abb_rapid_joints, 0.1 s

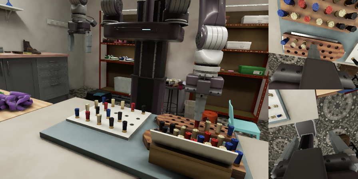R joints 3 21 25 128 0 6 -3, 314 -204 248, 0 0 -100, 0 -100 0, 94. L joints 26 59 31 73 0 17 -25, 428 364 84, 1 1 -100, 1 -100 -1, 0. Torso joints 902. Base. Camera 916 362 270, -88 -39 -25, -42 91 6
T_ROB_R: MoveAbsJ [2.8,21.1,25.5,127.9,-0.2,5.6,-2.5], vmax, fine, tool0;
T_ROB_R: g_MoveTo 94.0;
T_ROB_L: MoveAbsJ [25.7,58.9,30.8,73.1,0.0,16.5,-24.9], vmax, fine, tool0;
T_ROB_L: g_MoveTo 0.0;
Set_torso [902.0];
Set_base [0.0,0.0,0.0];

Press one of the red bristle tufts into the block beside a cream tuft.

T_ROB_R: MoveAbsJ [2.6,20.8,25.2,127.9,-0.6,6.3,-2.0], vmax, fine, tool0;
T_ROB_L: MoveAbsJ [25.6,58.3,31.2,73.8,0.5,16.2,-25.4], vmax, fine, tool0;
T_ROB_L: g_MoveTo 0.4;
Set_torso [900.2];
Set_base [0.1,0.1,0.0];
